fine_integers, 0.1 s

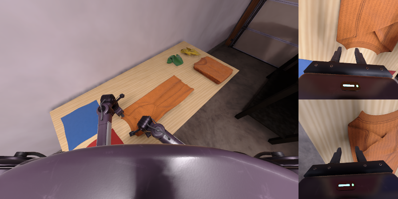R 307 19 867, 10 -1 -100, 83 56 7, 44. L 433 219 867, 1 -12 -99, -68 -73 8, 42. Base. Head 0 58. Camera 123 0 1577, 53 0 -85, 0 -100 0
30718,1863,86670,14393,26895,513,4378,43300,21926,86686,28242,-11092,780,4197,0,0,0,-4,10137

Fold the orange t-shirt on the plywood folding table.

30308,6597,85706,13171,27409,797,4378,46616,21701,85591,27466,-12490,897,4197,-4,2,1,0,10136
